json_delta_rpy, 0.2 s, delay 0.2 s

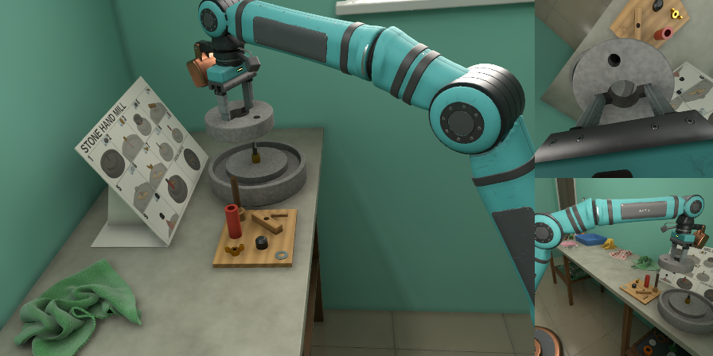R 846 -242 247, 0 0 -100, 27 96 0, 69. Camera 305 755 736, 38 -77 -51, -92 -38 -10

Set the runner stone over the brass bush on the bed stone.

{"arm": {"position": {"x": 3.7, "y": -22.1, "z": -28.6}, "rotation": {"roll": 0.1, "pitch": 0.1, "yaw": 7.1}, "grip": 0.99}}
